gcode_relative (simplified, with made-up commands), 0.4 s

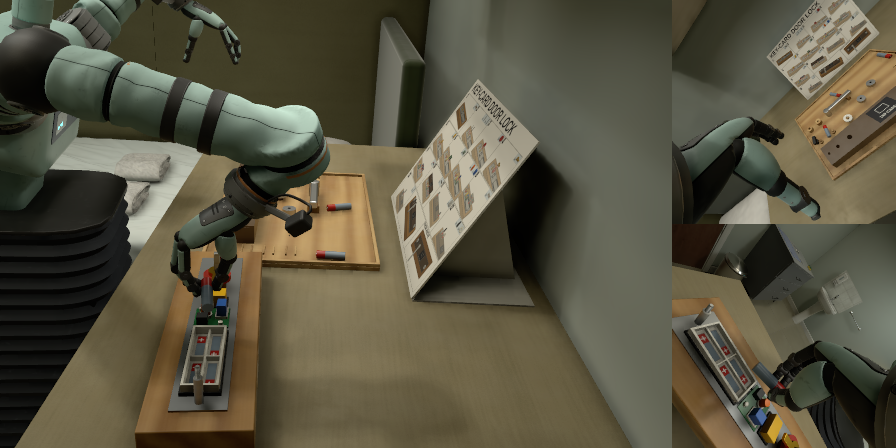R 415 -545 939, -2 16 -99, -99 -11 0, 9, tips 13 29 105, 20 50 106, 5 50 105. L 383 130 1084, 0 0 -100, -100 0 0, 81, tips 13 10 103, 18 -89 104, 3 -90 105. Base. Camera 474 -1218 1327, 13 90 -41, 99 -12 5

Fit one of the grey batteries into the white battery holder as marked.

T1 G91 G1 X-5.6 Y-19.1 Z-26.2 A-0.1 B-0.1 C-5.6 S0.0
